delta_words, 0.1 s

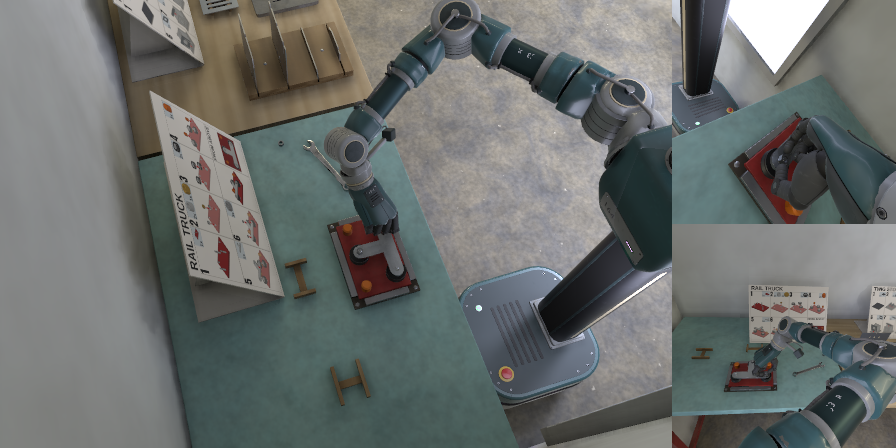R 92 1193 558, -1 100 0, 63 1 -78, 8, tips 17 31 107, 18 63 108, 7 43 74, -10 40 66, -21 39 59. Base. Camera 1245, 0 91 42, 100 0 0

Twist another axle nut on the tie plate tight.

R right 2 ccw 28 open 1t500500500i500499500m500500500r500500500l501499499 B500500500
